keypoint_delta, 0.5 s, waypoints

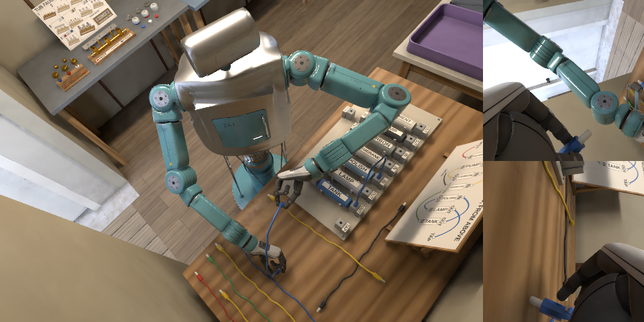R -92 1112 126, 14 73 -67, 98 -18 2, 18, tips 15 24 124, 15 71 126, 7 44 74. L -40 838 290, -38 53 -76, 89 0 -45, 3, tips 15 -34 124, 16 -59 126, 7 -45 62. Base. Camera 1147, -18 87 47, 98 20 0

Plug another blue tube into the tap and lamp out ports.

R499503501509496498494498497t500505500i500494500m500500500 L500500500496500502504500498t502483494i503517493m500500500 B500500500
